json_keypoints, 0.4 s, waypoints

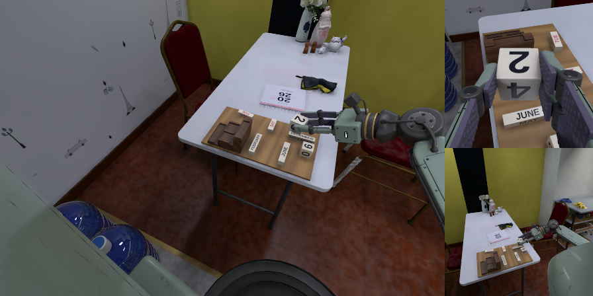R 729 88 920, 9 89 -45, 100 -10 0, 39. Base. Head 33 49. Camera 222 42 1326, 55 36 -75, 55 -84 0
{"arm": {"points": [718.6, -18.4, 973.6, 700.0, 91.2, 919.6, 758.6, 85.4, 919.8]}, "base": [0.0, 0.0, 0.000], "head": [0.577, 0.852]}

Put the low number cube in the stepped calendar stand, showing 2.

{"arm": {"points": [724.6, 96.7, 1077.6, 710.1, 172.2, 982.3, 759.1, 170.1, 985.8]}, "base": [-0.1, 0.0, 0.000], "head": [0.579, 0.851]}
